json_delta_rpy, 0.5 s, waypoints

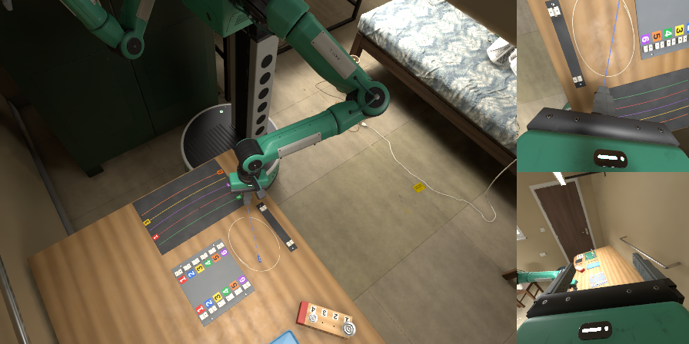R 567 21 1349, 32 95 -7, 95 -32 -3, 110. L 364 536 852, 14 14 -98, 86 -50 5, 0. Camera 686 876 1832, -37 -35 -86, -75 66 6

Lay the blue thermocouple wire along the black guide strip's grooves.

{"right": {"rotation": {"roll": 0.1, "pitch": -0.1, "yaw": 0.0}}, "left": {"position": {"x": -16.3, "y": 94.6, "z": -26.0}, "rotation": {"roll": -7.6, "pitch": 7.8, "yaw": 22.5}}}
